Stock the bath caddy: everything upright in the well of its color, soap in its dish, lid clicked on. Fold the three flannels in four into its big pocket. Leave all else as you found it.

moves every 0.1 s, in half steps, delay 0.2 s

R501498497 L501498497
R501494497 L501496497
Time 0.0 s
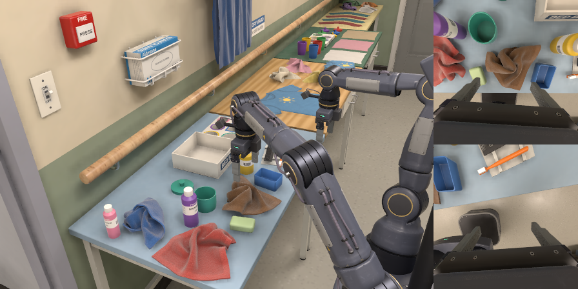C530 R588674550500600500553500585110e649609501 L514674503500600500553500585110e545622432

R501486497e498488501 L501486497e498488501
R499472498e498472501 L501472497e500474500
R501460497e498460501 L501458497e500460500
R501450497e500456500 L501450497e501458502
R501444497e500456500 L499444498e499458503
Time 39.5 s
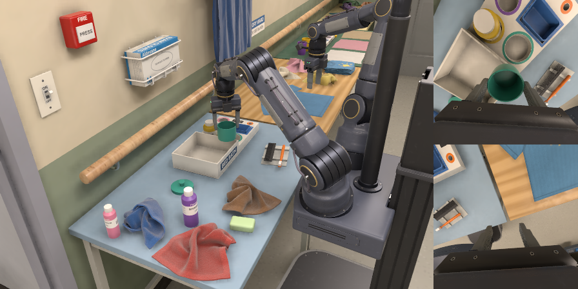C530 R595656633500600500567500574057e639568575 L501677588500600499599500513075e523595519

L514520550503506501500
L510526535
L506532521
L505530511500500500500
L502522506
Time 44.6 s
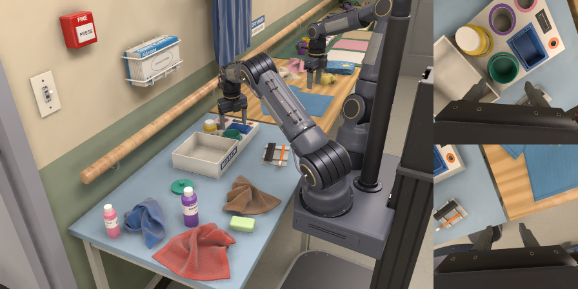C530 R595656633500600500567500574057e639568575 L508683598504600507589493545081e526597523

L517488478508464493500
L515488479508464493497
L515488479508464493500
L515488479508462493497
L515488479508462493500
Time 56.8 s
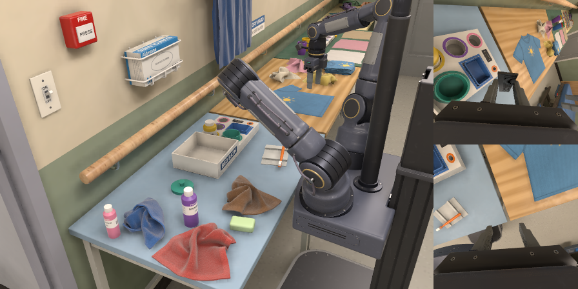C530 R594656633500600500567500574057e639568575 L522663617528569567578444526031e508597504

L491500532511528526500
L491500530512528525500
L491500530512528523500
L489500531512528523500
L489500531510528524500
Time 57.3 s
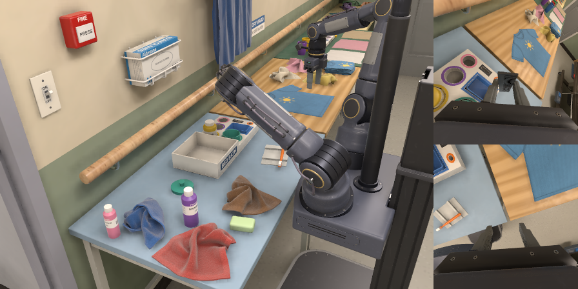C530 R594656633500600500567500574057e639568575 L519664625529569566592461500031e507605511

L491500530511528526500
L491500530510526524500
L491500530512526523500
L489500531512528523500
L490502528509526522500
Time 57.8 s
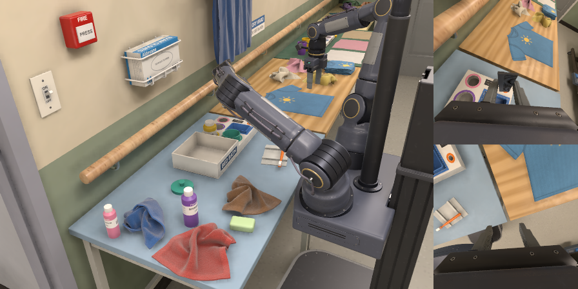C530 R595656633500600500567500574057e639568575 L516664634531570564595483473031e507613519

L493508525508520519500
L495516519506516515500
L496522512506510508500
L499528509
L498530505
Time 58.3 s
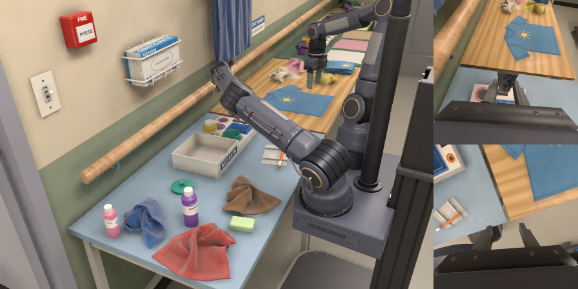C530 R594656633500600500567500574057e639568575 L514668640531571563590499456031e510621526

L499528503
L498518501501500502500
L500512500
hold
L501500497
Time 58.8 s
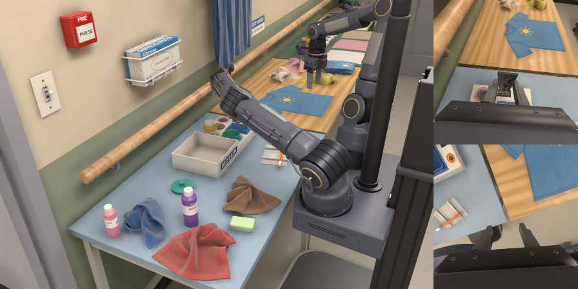C530 R594656633500600500567500574057e639568575 L514674642531571564590500456031e510625527

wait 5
L501496497
hold
hold
hold
L498498496
L498500496
L498502494
L500504494
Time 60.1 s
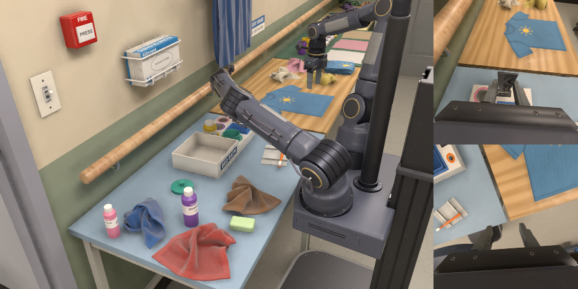C530 R594656633500600500567500574057e639568575 L514674642531571564590500456031e510625527

L500504494
L500506496
L500508496
L500510496
L498510496
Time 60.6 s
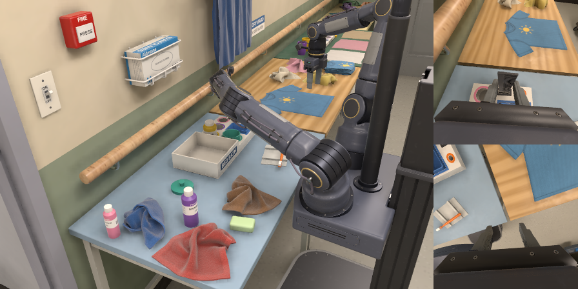C530 R594656633500600500567500574057e639568575 L513676641531571564590500456031e509625527

L499510498
L501506497
L501504497
hold
hold
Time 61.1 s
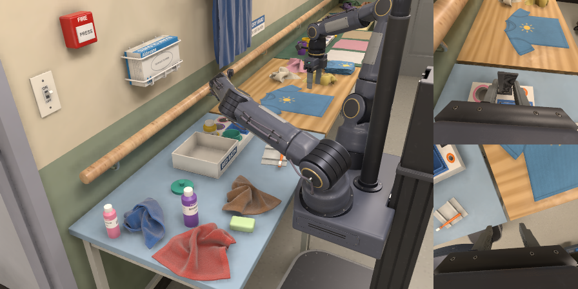C530 R594656633500600500567500574057e639568575 L513679641531571564590500456031e508626527

hold
L501500497
L501504497
L503508497
L503512497
L501516497
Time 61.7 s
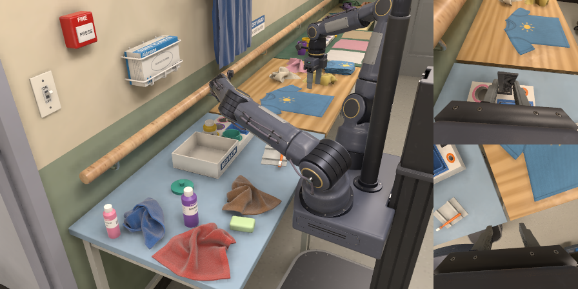C530 R594656633500600500567500574057e639568575 L513680641531571564590500456031e508627527

L501518497
L501516497
L501514497
L501510497
L501506497
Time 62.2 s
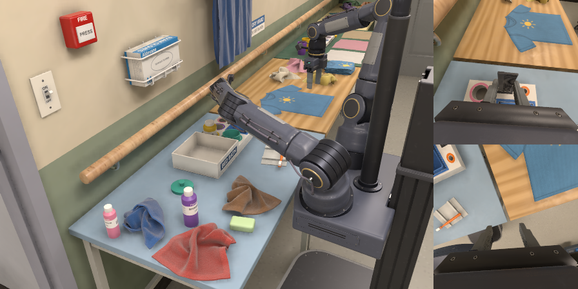C530 R594656633500600500567500574057e639568575 L513685641531571564590500456031e508629527

L501502497
hold
hold
L501500497500500500515
hold
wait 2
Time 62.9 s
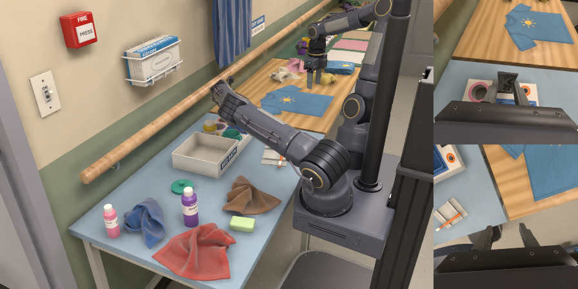C530 R594656633500600500567500574057e639568575 L514686641531570564590500456033e508630527

hold
hold
hold
hold
hold
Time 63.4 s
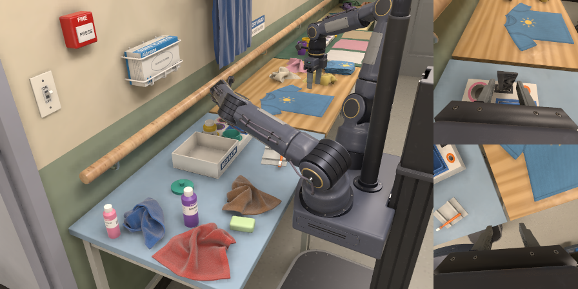C530 R594656633500600500567500574057e639568575 L514686641531571564590500456046e508630527

hold
hold
L498492494
L495486489
L492478481
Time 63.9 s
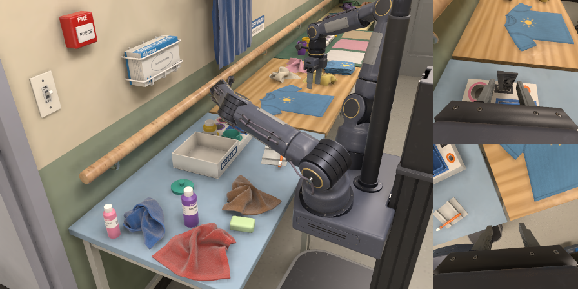C530 R594656633500600500567500574057e639568575 L513686641531571564590500456046e508630527

L490470476
L488462470
L486456465
L487456462499498498500
L490462465498496494500
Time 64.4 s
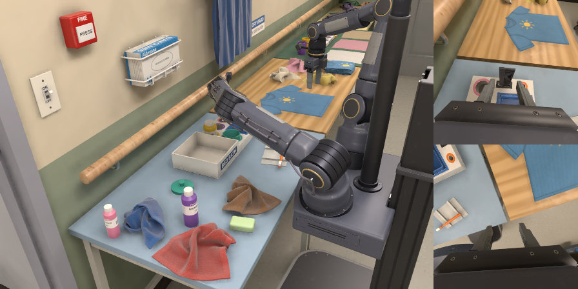C530 R594656633500600500567500574057e639568575 L510678635531571564590500456046e504623521

L497470467496490491500
L502478469495486487500
L509486470492480481500
L515494472491474478497
L518496471490472476500
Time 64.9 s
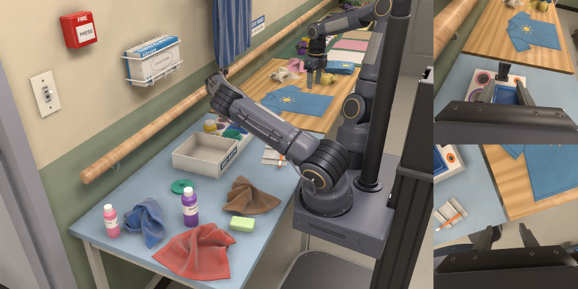C530 R594656633500600500567500574057e639568575 L510671627531570564593490466046e502615513

L519496473490472476500
L516496472488472477500
L519496473490474476500
L519496473490474476500
L518498471490472476500
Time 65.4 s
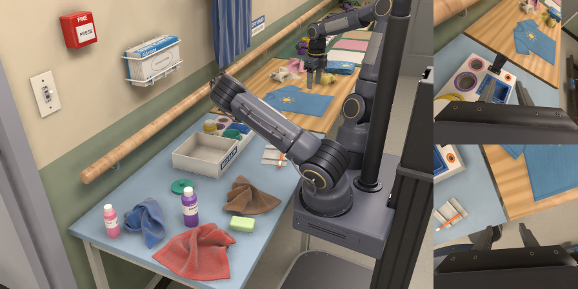C530 R594656633500600500567500574057e639568575 L514671620529570565594468492043e503607507

L518498471490472476500
L518498471490472476497
L516496472490472476500
L517496473490472476500
L519498473488472477500
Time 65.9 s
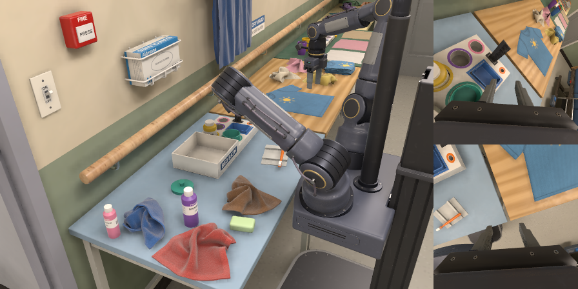C530 R594656633500600500567500574057e639568575 L519670613528569567583448519040e505600502

L519498473488472477500
L516496472490474476500
L516496472490474476497
L516498472490472476500
L521496472490472476500
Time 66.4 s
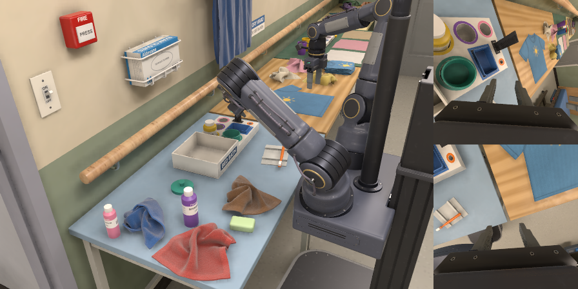C530 R594656633500600500567500574057e639568575 L523670607526570567563435543040e509593498

L518498471490472476500
L519498473490472476496
L517500473490472476500
L519502473490472476500
L519506473490472476500
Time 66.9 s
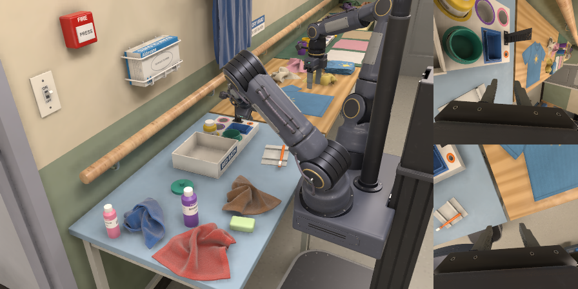C530 R594656633500600500567500574057e639568575 L528670600524570567534429562036e514587495

L520512475492472475500
L518516475492474475500
L520520475492472475497
L521522476492472475500
L522522476492472475500
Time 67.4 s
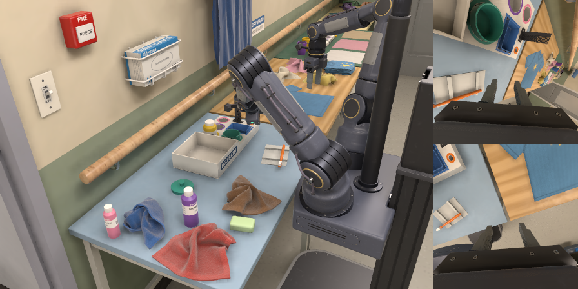C530 R594656633500600500567500574057e639568575 L533674594523570567501431572036e516584493

L520522475492472475500
L520520475494472474500
L522520476494472474500
L521520476492474475500
L521522476492474475500
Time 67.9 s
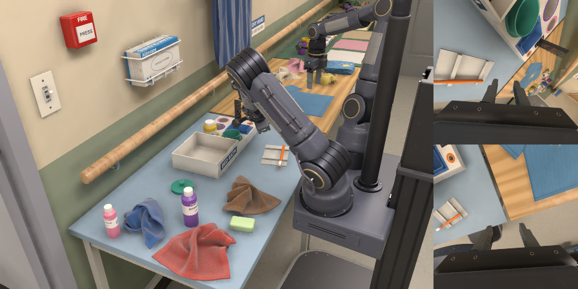C530 R594656633500600500567500574057e639568575 L538680588522570568467439572033e514586491

L521522476492472475497
L520522475492470475500
L520520475492472475500
L522520476494472474500
L521520476494472474500
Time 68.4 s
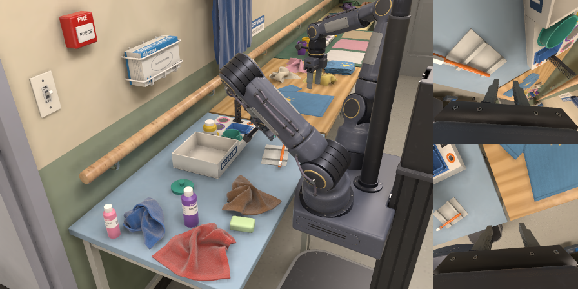C530 R594656633500600500567500574057e639568575 L543685582520570568437456564030e509590490

L521522476492472475500e472530496
L519520477492474475500e476530499
L521522476492472475500
L520522475492472475500
L521522476492472475500
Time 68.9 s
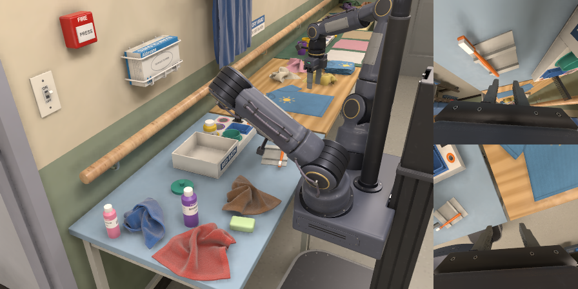C530 R594656633500600500567500574057e639568575 L548691577519570569415477547030e501599489

L521520476494474474500
L518518480495476478500
L514514481496482484497
L510510487495488489497
L506504493498492494497
